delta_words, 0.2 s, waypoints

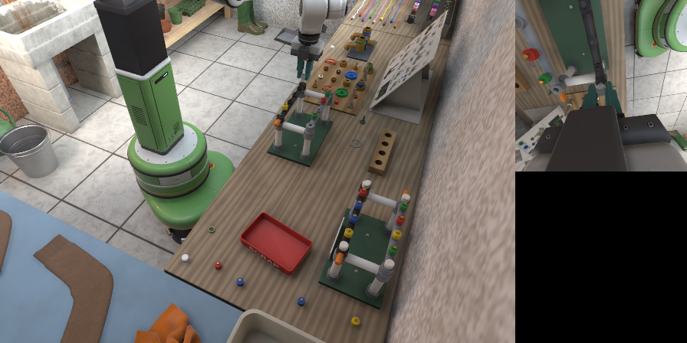R 163 645 1044, -1 100 0, -90 -1 43, 18. Base. Camera 837, 1 74 68, 100 -1 0

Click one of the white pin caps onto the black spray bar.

R down 18 cw 1 close 18 B500500500
